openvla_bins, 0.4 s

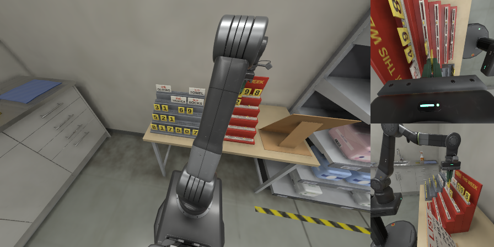R 323 -197 721, -1 69 73, -17 72 -68, 4. Base. Camera 702, 0 -68 -73

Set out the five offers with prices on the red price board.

169 126 134 128 128 128 0 128 128 128
